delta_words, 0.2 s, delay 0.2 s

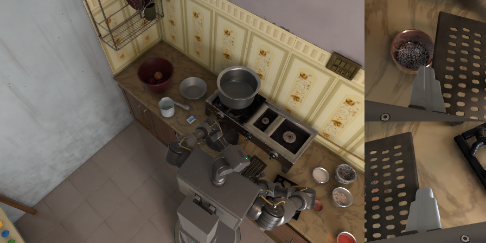R 393 1787 608, 45 74 49, 71 4 -71, 0. L 306 1786 704, 53 74 41, 64 -3 -77, 0. Base. Camera 2692, -5 86 51, 100 6 0

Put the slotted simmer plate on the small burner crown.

R left 37 up 35 away 23 tipaway 4 ccw 1 tipright 2 L left 27 up 35 away 9 tipaway 2 tipright 4 open 1 B500500500
